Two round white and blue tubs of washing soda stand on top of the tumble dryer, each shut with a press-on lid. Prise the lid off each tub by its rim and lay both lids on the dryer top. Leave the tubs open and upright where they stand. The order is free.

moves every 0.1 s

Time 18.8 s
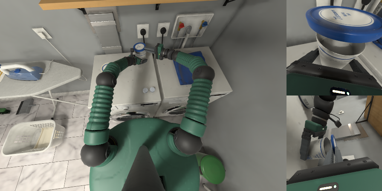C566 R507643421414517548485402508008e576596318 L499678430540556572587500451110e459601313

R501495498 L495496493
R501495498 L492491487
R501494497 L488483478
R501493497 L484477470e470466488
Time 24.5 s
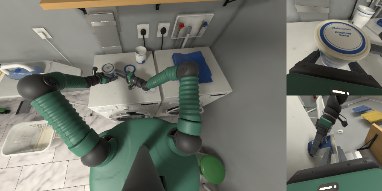C566 R449654370412501548500400501025e557593322 L435679380537563569588500453095e417572288

R496498501 L500498499500500501490
L500498499500500501490
L501498499500500500490
hold
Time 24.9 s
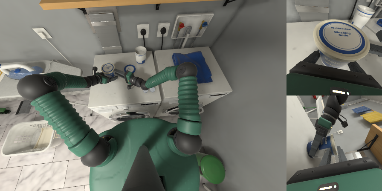C566 R448654370412500547500400501025e557593322 L435679380537563569588500453095e417572288

hold
hold
R499498500
R497498502501501500500
R495498502
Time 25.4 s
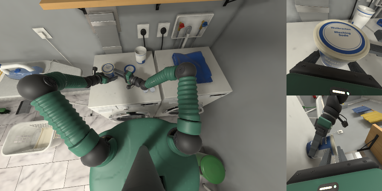C566 R447654371412500548500400500025e556594322 L435679380537563569588500453095e417572288

R494498503
R494498503
R496498502500500501500
R498498500
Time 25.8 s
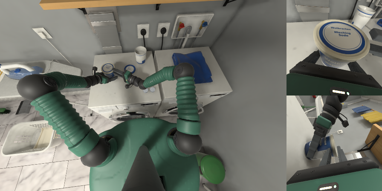C566 R445653372412500548500400500025e554595322 L434679380537563569588500453095e417572288

hold
R500498499500500500475
L502498499
hold
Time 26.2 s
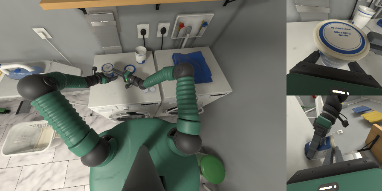C566 R444653372412500548500400500009e554595322 L434679380537563569588500453095e417572288

hold
hold
R500497500499500498500
R500494500498500496500
R499491500497500495500
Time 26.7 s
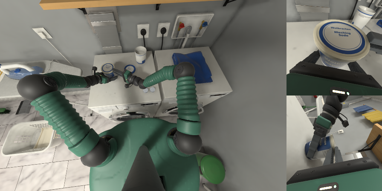C566 R444653372412502548498400501008e554592321 L434679380537563568588499453095e417572288

R499488499497500494500 L501499499501500502500
R499484499497500493500 L501499499
R499483500497500493500
R498482500497500495500
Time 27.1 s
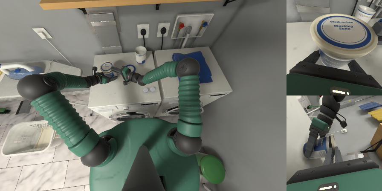C566 R444649372413513547488401506008e553582317 L434679380536563569588500453094e417572288

R500485500
R501490500
R502495499500500500500
hold
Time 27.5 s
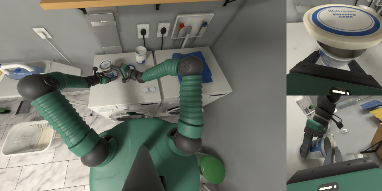C566 R443644373413517547485401508008e553578315 L434679380536563569588501453094e417572288

R501498499
R501498499 L502498498500500500516
R504495498
R508491496500499500500 L501498499
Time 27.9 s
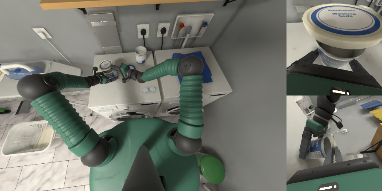C566 R444643373413517547485401508008e553577315 L435679380536563569588501453110e417572288

R517487492500496499500e520492494
R527485489499493498500e532490491 L500498498
R538486486499489496500e544492489 L499494494
R546490484499486495500e548494486 L496488488
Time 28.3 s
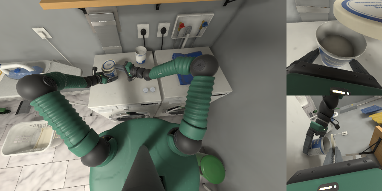C566 R454638369410521539481402507008e566572311 L434678379536563569588501453110e417571287

R549495483500484495500e538494485 L491481480
R546502483499483495500e520493488 L486474473
R533516485498482494500e504500499 L482470470
R521532488498483493500 L478468471499501500500
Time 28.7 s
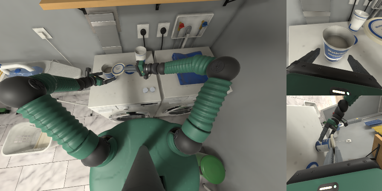C566 R472640363406528517472404503008e575570306 L428668369536563569588501453110e417562278

R510546491498483493500 L473467474498501500500
R504552492499484494500 L470466477498500501500
R501552493499486494500 L470466479497500501500
R502547494499489495500 L472468480
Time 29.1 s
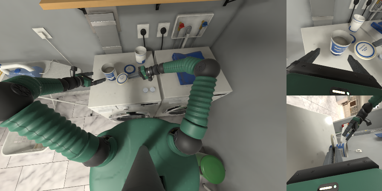C566 R474658360406535497465406498008e570583316 L418656360535565568588501453110e422553268

R502539496500493497500 L478475484498501501500
R503531498500497498500 L486483489
R504523499 L494490495
R505516500
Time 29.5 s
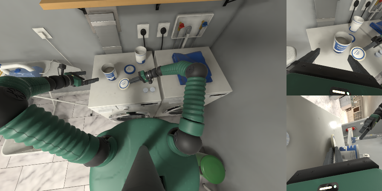C566 R475675359409539487462408495008e568593321 L409647355535567566588501453110e424550264

R504512500
R502508500501500499510
R501503500500500499508
hold
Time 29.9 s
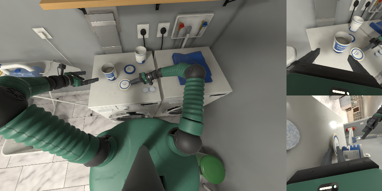C566 R476680359408538488462408495017e568597321 L409647354535567566588501452110e424550264

hold
hold
hold
R504498499
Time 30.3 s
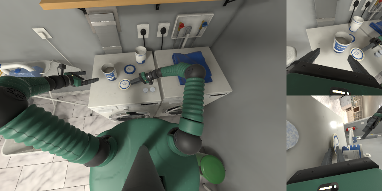C566 R476679359409539488461408495017e568596321 L409647355535567566588501452110e424550264

R508495499
R513489497501500498500
R516482494501500496524
R516474489501500493500
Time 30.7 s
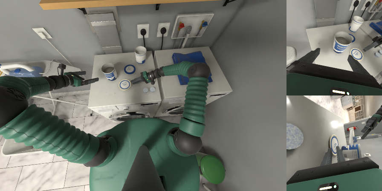C566 R481676358410542488459409495025e570590319 L409647354535567566588501452110e424550264

R514467484501500491538
R512462480501500490500
R512461479501499489533
R512461480501499490500
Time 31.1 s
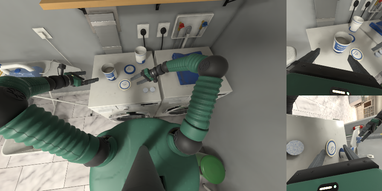C566 R487661351417555490446416493077e569569308 L409647355535567566588501452110e424550264

R510464482501499491533
R508473486501499493500
R506482490500499495500
R503490495
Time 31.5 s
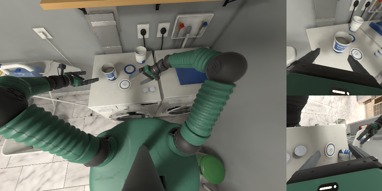C566 R490650346423563491437423492110e565556296 L409647355535567566588501452110e424550265

hold
hold
R501499499500500500500
hold
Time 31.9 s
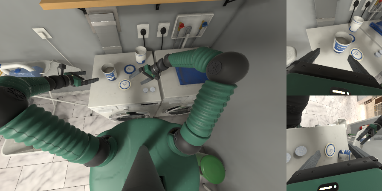C566 R490649345424564490436423492110e564555295 L409647355535567566588501452110e424550265

R501498499
hold
hold
hold
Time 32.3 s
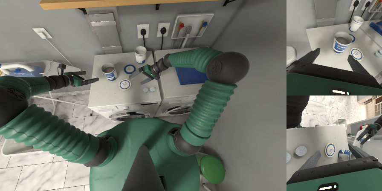C566 R490649345424564490436423492110e564555295 L409647355535567566588501452110e424550265

hold
hold
hold
hold
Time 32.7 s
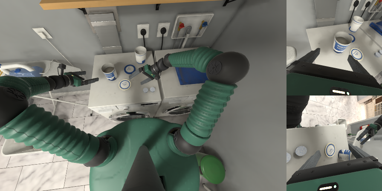C566 R490649345424564490436423492110e564555295 L409647355535567566588501452110e424550265

done
